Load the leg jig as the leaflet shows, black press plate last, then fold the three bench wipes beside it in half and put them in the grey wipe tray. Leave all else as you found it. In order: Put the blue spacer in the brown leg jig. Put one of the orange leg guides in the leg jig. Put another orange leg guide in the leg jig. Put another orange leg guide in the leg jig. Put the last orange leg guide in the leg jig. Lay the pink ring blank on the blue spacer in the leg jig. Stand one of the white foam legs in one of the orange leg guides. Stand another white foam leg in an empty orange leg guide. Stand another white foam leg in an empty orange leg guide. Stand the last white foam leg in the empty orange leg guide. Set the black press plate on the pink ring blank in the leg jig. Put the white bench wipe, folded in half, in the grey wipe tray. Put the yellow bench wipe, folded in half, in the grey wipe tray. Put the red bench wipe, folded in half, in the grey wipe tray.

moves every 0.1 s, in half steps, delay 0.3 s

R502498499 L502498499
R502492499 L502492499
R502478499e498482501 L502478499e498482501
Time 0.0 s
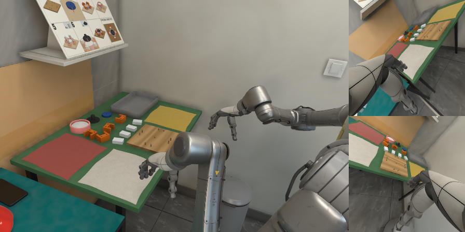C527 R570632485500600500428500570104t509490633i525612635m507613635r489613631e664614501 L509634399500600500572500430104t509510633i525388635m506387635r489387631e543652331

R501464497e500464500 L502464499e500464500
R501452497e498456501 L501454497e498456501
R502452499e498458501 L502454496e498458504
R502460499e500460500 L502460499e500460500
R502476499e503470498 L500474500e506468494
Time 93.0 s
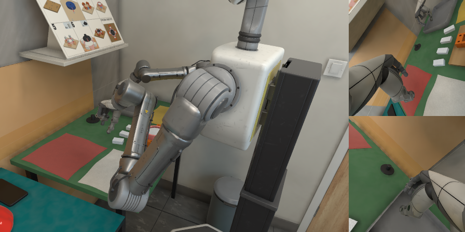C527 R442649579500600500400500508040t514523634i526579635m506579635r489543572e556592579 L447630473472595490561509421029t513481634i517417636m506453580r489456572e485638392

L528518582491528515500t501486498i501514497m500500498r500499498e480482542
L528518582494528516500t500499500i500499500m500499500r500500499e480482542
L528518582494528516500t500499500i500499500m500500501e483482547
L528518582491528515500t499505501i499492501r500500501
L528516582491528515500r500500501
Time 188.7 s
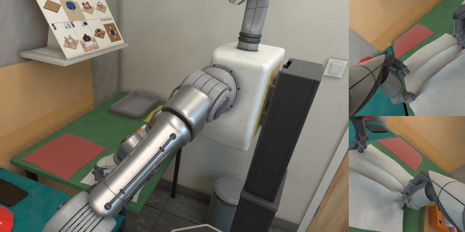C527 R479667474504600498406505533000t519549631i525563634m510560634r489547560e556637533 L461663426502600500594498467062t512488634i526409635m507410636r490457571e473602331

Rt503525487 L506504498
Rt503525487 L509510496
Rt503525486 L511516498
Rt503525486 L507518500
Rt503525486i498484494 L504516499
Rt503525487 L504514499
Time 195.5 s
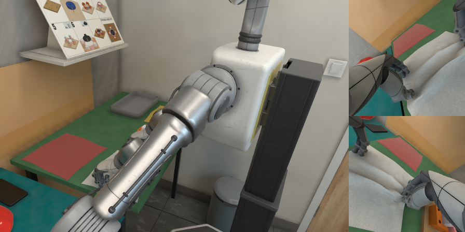C527 R479667474504600498406505533000t518548632i526561635m510559635r489547560e556637533 L460667427499600500594501467047t514477633i526412636m507416635r490456564e475605331

Rt503529485 L503496501r500500502
Rt503529485 L504490499t499503501i500503500r500501502
Rt503529485 L506486498t499506501i500501500m500498501r500501503
Rt503529485 L509484499502500499500t498509500i500497500m500494500
Rt503529484 L511486498t498511500i500493500m500490500
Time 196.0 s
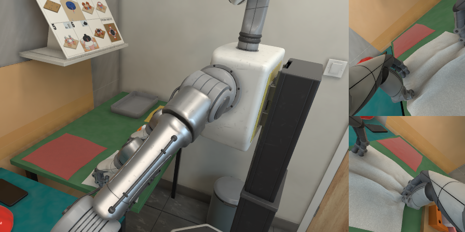C527 R479667474504600498406505533000t518549632i527561635m510559636r489547560e556637533 L460666427499600500594501467047t514478634i526413636m507416635r490456568e475605331

Rt503529484 L512490497t498511500i500491500m500490500
Rt503529484 L512496497
Rt503529484 L509502499
Rt503529485
Rt503529485
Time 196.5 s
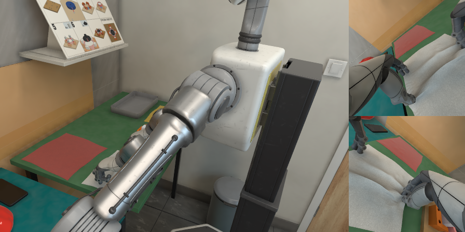C527 R479667474504600498406505533000t518549632i527561635m510559636r489547560e556637533 L463664426500600501594501467070t512492634i526406636m507406635r490457571e476604330

Rt503529484
Rt503529484
Rt503529484
Rt503529484 L503502501
Rt503529484 L503510501
Rt503529485 L503518501
Rt503529485 L501518502
Rt503529484 L501514502
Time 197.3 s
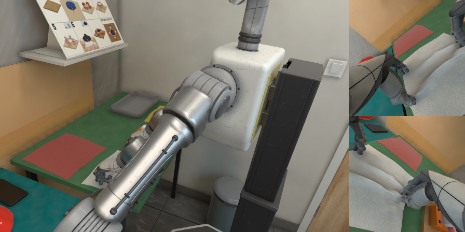C527 R479667474504600498406505533000t518549632i527561635m510559636r489547560e556637533 L463665426500600501594501467074t511494634i526404636m507404635r490457571e476605330

Rt503529484m495482490
Rt503529484 L503508498
Rt503529485 L503506498t500498500m501498501
Rt503529485
Rt503529484 L502504499
Rt503529484 Lm500498501
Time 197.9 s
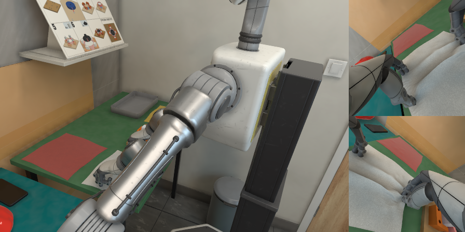C527 R479667474504600498406505533000t518549633i527561635m510559636r489547560e556637533 L463667426499600501594501467074t511495634i526404636m507405635r490457571e477606330

Rt503529484
Rt503529484 Lm500497501
Rt503529485
Rt503529485 Lt500497500
Rt503529485 Li500502500m500502501
Rt503529484 Lt501495500i500504500m500505500
Rt503529484 Li500504500
Rt503529484 Li500504500m500505500
Rt503529484 L504504499t501495500i500504500
Rt503529484 Lt501495500i500505500
Rt503529484 Lt501494500i500505500m500501500
Rt503529484 Li500505500
Rt503529484 Lt501494500i500505500m500501500
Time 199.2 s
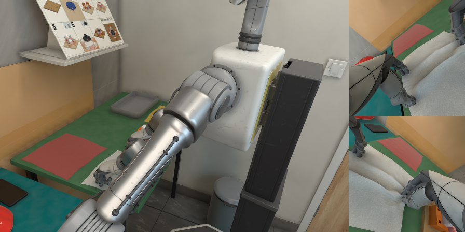C527 R479667474504600498406505533000t518549633i527561635m510559636r489547560e556637533 L463667426499600501594501467070t511494634i525410636m507406635r490457571e477606330

Rt503529485 Li500505500m500500501
Rt503529485 Lt501494500
Rt503529484 Lt501494500i500505499
Rt503529484 Lt501494500i500506500
Rt503529484 Li500505500
Rt503529484 Lt501495500i500504500
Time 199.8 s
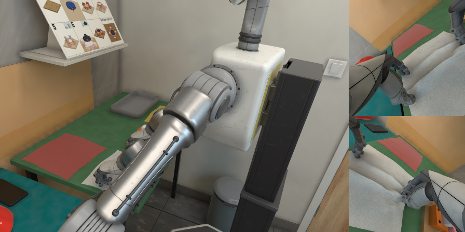C527 R480667474504600498406505533000t518549633i527561635m510559636r489547560e556637533 L463667426499600501594501467062t512489634i526416636m506405635r490457571e478606330

Rt503529484 Lt501495500i500506500
Rt503529484 Lt501495500
Rt503529485 Li500505500
Rt503529485 Lt501495501i500506500
Rt503529484 Li500507500
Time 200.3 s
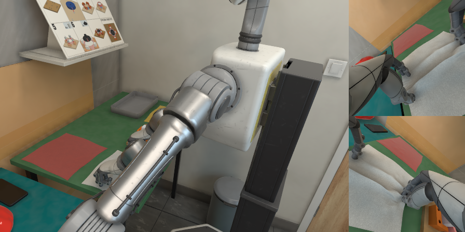C527 R479667474504600498406505533000t518549633i527561635m510559636r489547560e556637533 L463667426499600501594501467056t512487634i526424636m506405635r490457571e478606330

Rt503529484 Lt501495500i500507499
Rt503529484 Lt501494500i500504499
Rt503529484 Lm500500499
Rt503529484
Rt503529485 Lt501494500
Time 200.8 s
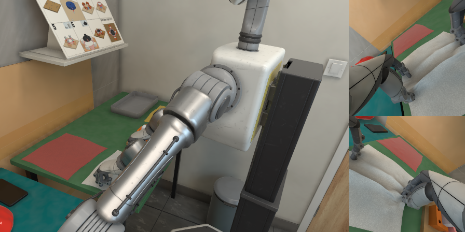C527 R479667474504600498406505533000t518549633i527561635m510559636r489547560e556637533 L463667426499600501594501467052t513485634i526429636m506405636r490457571e477606330

Rt503529485
Rt503529484
Rt503529484 Lt501493499
Rt503529484
Rt503529484 Lt501488498i499505499m500505500
Rt503529484 Lt502475495i498511497m500512499r500500497
Rt503529484 Lt503464490i497517494m500518497
Rt503529484 Lt503469490i498516495m500519497r500500497
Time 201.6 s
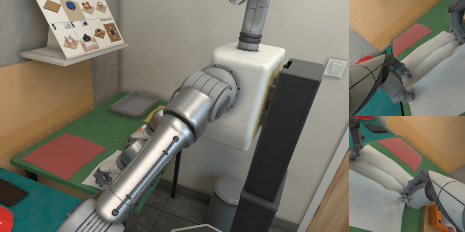C527 R479667474504600498406505533000t518549633i527561635m510559636r489547560e556637533 L463667426500600501594500467050t513484634i526430635m506405635r490457571e477606330

Rt503529484 Lt501481493i498512496m500516497r500500497
Rt503529484 Lt500484494i498513496m500509498r500500497
Rt503529485 Lt501483493i498515495m500507499r500500497
Rt503529485 Lt501481492i498517495m500505500r500499497
Rt503529484 Lt501479491i497518494m500505500r500499497
